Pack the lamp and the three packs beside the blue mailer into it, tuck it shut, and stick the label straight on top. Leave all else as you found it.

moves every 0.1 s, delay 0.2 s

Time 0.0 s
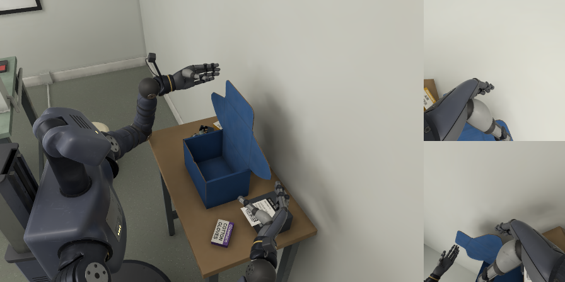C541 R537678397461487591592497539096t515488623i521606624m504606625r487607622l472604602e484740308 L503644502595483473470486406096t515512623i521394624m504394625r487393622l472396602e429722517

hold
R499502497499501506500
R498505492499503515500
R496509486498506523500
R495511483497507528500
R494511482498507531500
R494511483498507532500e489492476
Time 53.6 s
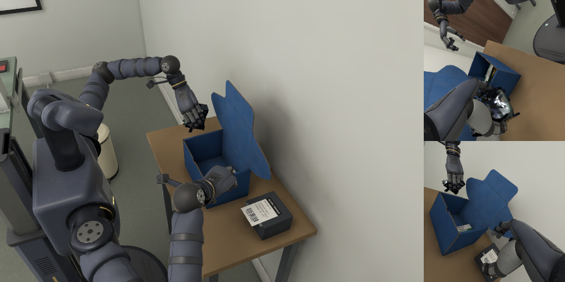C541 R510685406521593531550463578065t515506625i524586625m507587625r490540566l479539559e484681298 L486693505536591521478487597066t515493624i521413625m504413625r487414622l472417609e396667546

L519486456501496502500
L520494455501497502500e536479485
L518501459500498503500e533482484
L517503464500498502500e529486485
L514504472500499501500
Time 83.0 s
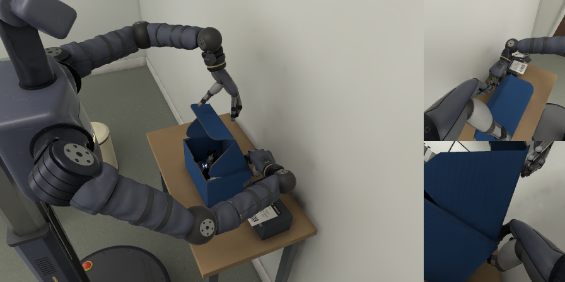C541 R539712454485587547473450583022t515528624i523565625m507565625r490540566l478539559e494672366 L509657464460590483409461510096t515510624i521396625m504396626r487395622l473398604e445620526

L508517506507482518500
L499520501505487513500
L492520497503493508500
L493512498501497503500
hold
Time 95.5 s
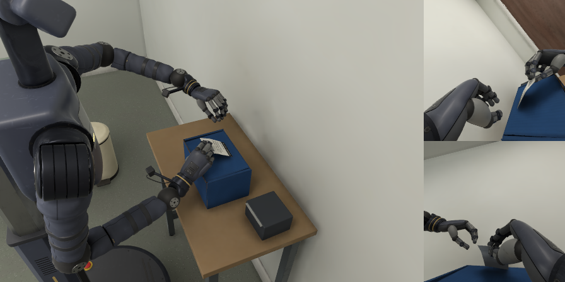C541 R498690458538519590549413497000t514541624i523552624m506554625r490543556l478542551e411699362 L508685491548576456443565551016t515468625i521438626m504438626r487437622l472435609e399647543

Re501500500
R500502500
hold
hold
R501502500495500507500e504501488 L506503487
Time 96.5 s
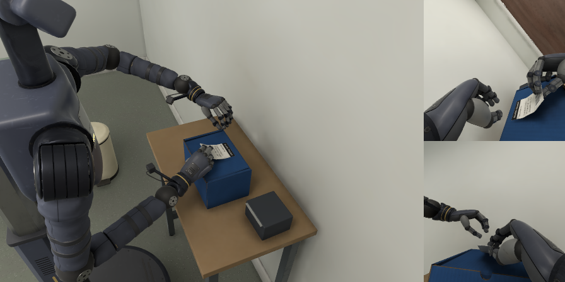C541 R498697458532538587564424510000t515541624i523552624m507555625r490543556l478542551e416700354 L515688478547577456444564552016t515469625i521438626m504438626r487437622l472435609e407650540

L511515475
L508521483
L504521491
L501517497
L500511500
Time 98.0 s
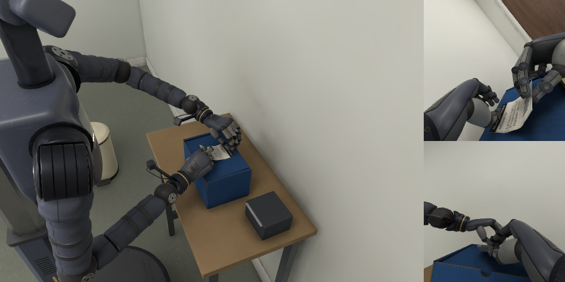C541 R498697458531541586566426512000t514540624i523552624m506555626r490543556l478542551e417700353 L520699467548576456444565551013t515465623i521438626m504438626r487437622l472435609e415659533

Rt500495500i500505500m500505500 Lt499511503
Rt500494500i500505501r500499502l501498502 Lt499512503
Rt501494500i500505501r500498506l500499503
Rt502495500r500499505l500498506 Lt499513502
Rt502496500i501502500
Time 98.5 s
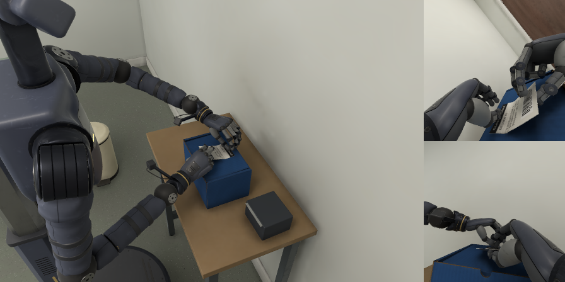C541 R498697458531541586566426512009t514535624i523558625m506560626r490542558l479541552e417700353 L520699467548576456444565551013t515466624i521438626m504438626r487437622l472435609e415659533

Rr500500502l500500503 Lt498514502
Rt503498500r500500502l501500502
Rr500500502 Lt498515503
R499500500t503500501r500500502
R498500499l500500501 L500504500501500500500t498516502
R497500499
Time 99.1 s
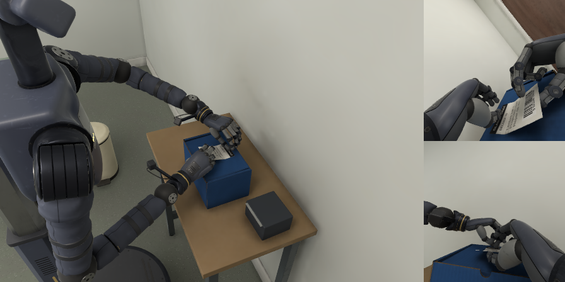C541 R498697458531541586566426512015t514531624i524560625m506561626r490541564l479539559e417700353 L520699467548576456444565551014t515466624i521438626m504438626r487437622l472435609e415659533

R497501499t503500500r500499501 Lt498516502
R497501499 L499505501
R497500499t503500500 Lt498516502
R498501499t499501500
R498501500
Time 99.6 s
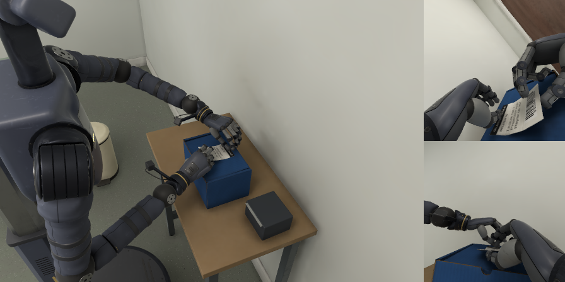C541 R497698458531541586566426512014t517532624i524560625m506561626r490540566l479539559e416700353 L520699467548576457444565552015t515468624i521438626m504438626r487437622l472435609e415659533

R499501500
R499501500 Lt498516502
Lt498517502
hold
Lt499517502
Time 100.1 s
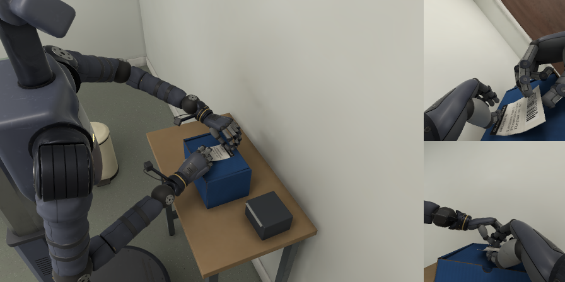C541 R495698457531541586566426512013t515533624i524560625m506561626r490540566l479539559e415700352 L520699466548576457444565552015t515468624i521438626m504438626r487437622l472435609e415659533

hold
Lt499517502
hold
hold
Lt499518503
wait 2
Lt499518502
hold
R496500498 Lt499518501
R488499494
R482497485
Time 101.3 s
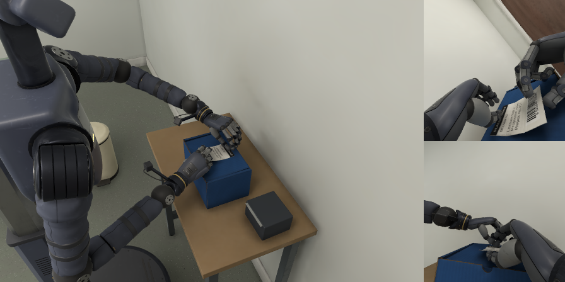C541 R495698457531541586566426512013t515533624i524560625m506561626r490540566l479539559e414699352 L520698467548576457444565552016t515468625i521438626m504438626r487437622l472435609e415659533

R483494476
R489491469 L493506499
R496488465 L483506495
R501487464 L473507492
R501486464 L465507488
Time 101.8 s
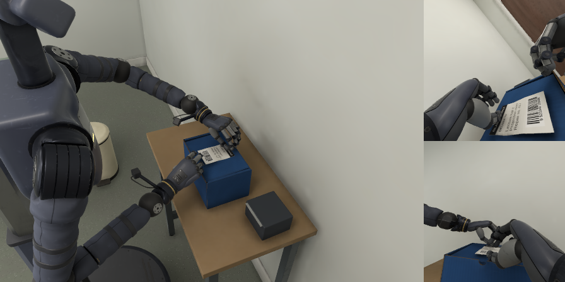C541 R488695446531541586566426512013t515533624i524560625m506561626r490540566l479539559e407696343 L519698466548576457444565552017t513469624i521438626m504438626r487437622l472435609e415659533

R501487464 L462507487t503516503
R502487465 L464507487t505516503
R502488469 L472507486t506515503
R502491474 L484507482t506515502
R501495483 L496506482t507515502
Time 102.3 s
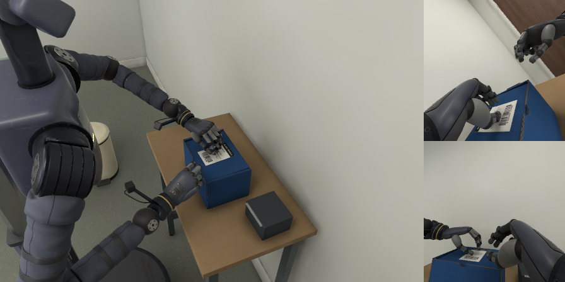C541 R488687425531541586566426512013t515533624i524560625m506561626r490540566l479539559e406687321 L501699460549576457444565552017t512470624i521438626m504438626r487437622l472435609e402658537

R501498493 L508506484
L518506491t507513502
L526506501
L533506510t501511502
L537505514t499511502
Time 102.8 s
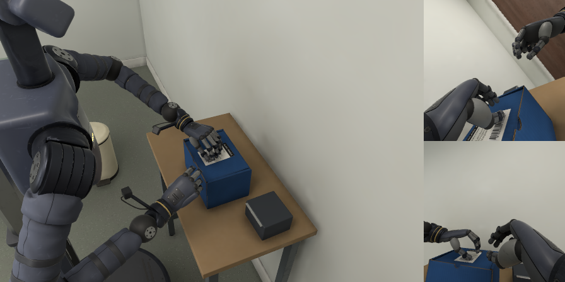C541 R488685420531541586566426512013t515533624i524560625m506561626r490540566l479539559e405684317 L504699454548576457444565552019t521471625i521438626m504438626r487437622l472435609e407658536

L536505515t493511502
L530504514t491511502
L521505514t489511502
L513505515t489511502
L504505519
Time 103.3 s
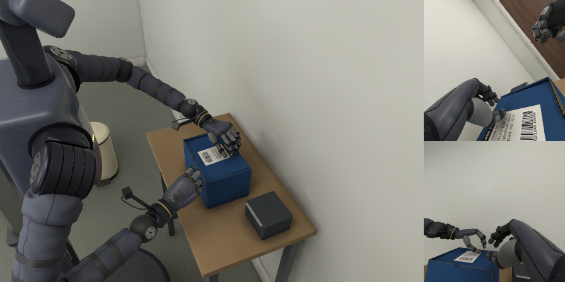C541 R488685420531541586566426512013t515533624i524560625m506561626r490540566l479539559e405684317 L521698461547576456444565552017t523469625i521438626m504438626r487437622l472435609e419658532

L496505525t489512501
L490505527t489512501
L489505526t491513501
L489504519
R501500500 L487505510
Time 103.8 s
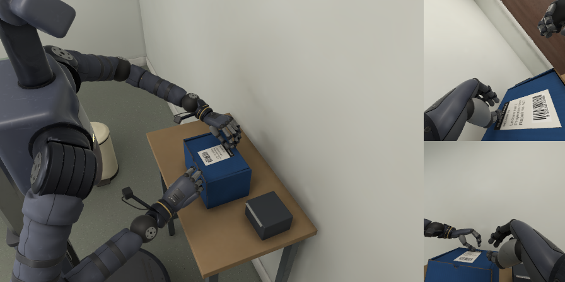C541 R488685420531541586566426512013t515533624i524560625m506561626r490540566l479539559e405684317 L519699470548576456444565552014t513467624i521438626m504438626r487437622l472435609e415658534

L482505501t498514502
L474505493t500514502
L468505488
L465506485t504514502
L466506485t505514502
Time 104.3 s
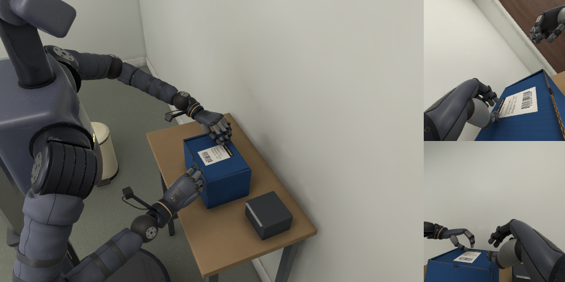C541 R488685420531541586566426512013t515533624i524560625m506561626r490540566l479539559e405684317 L508699471548576457444565552015t508468623i521438626m504438626r487437622l472435609e404657537

L471506487t506514502
L480505492t508514503
L490505496t509514503
L496505498t508513503
Lt508513503
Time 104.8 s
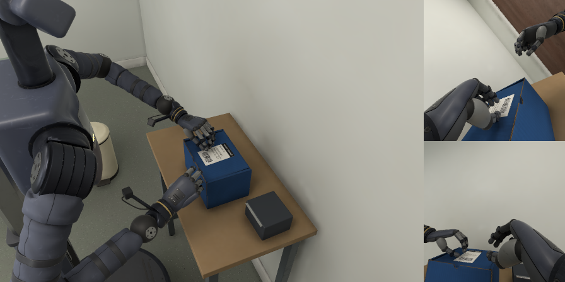C541 R488685420531541586566426512013t515533624i524560625m506561626r490540566l479539559e405684317 L496699467549576457444565552016t512468623i521438626m504438626r487437622l472435609e395657539

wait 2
Lt506513502
R500501499
hold
R501500499
hold
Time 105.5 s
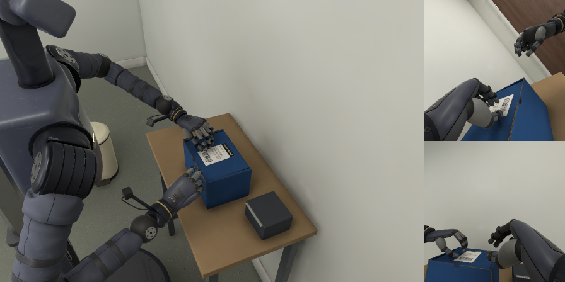C541 R488686420531541586566426512013t515533624i524560625m506561626r490540566l479539559e405684317 L496699467548576457444565552016t517468624i521438626m504438626r487437622l472435609e395657539

Lt503513502
Rt500496500i500505501m500504500 L498502498t503518502i500495500m500495500r500496500l500495500
Rt500488500i500513501m500513500 L496492499t503529501i500487500m500487500r500490500l500488500
Rt500486500i500514500m500514500 L492480502t502530500r500490500l500488500
Rt500490500 L483475515t500525499r500492500
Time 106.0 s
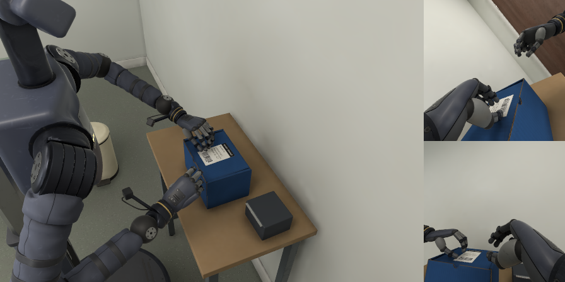C541 R489685420531541586566426512017t515530625i524563626m506563626r490540566l479539559e405684317 L496699466548576457444565552022t518472624i521435626m504435626r487435622l472433609e395656539

L475475528t497502499
L471479536t496488500
L470483538t497485500
L473487536t498489500
L476488532
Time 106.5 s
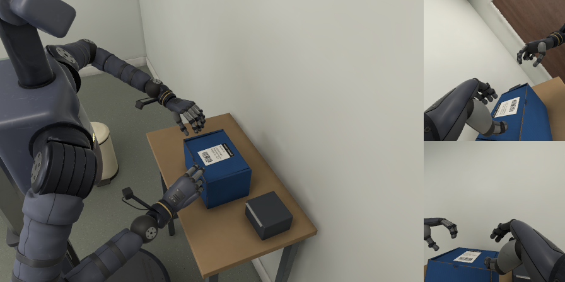C541 R488685420531541586566426512042t515518625i524575625m506576626r490540566l479539559e405684317 L483686481548577457444564552048t516487625i521425626m504425626r487425622l472423609e378642544

L481491526
L486493520
L492496511
hold
hold
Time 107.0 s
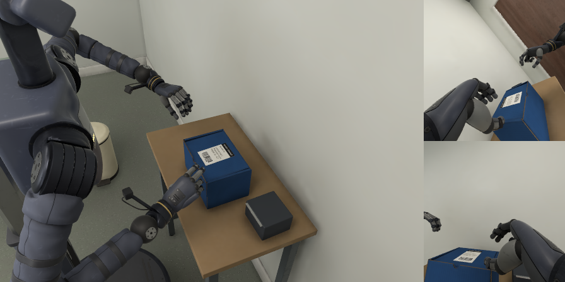C541 R489685420531541586566426512042t515518625i524575625m506576626r490540566l479539559e405684317 L474681493548576457444564552043t515482625i521425626m504425626r487425622l472423609e369632545

hold
hold
hold
R499500500
hold
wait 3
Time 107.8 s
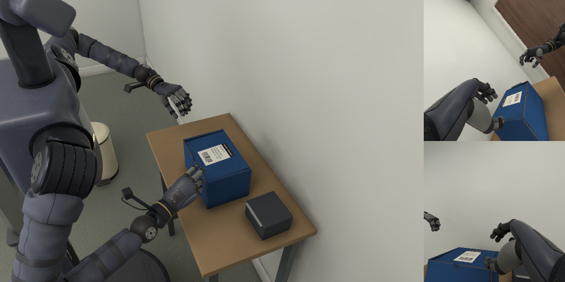C541 R488685420531541586566426512042t515518625i524575625m506576626r490540566l479539559e405684317 L474682494548577457444564552043t515482625i521425626m504425626r487425622l472423609e368631545

hold
hold
hold
hold
hold
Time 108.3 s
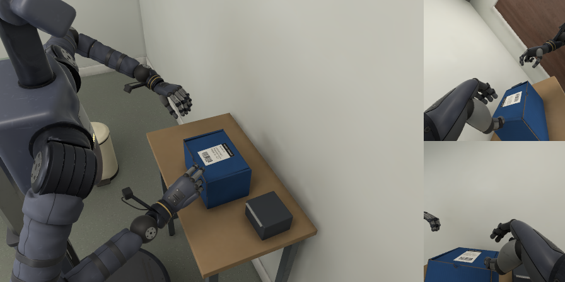C541 R488685420531541586566426512042t515518625i524575625m506576626r490540566l479539559e405684317 L474682494548577457444564552043t515482625i521425626m504425626r487425622l472423609e368631545

done
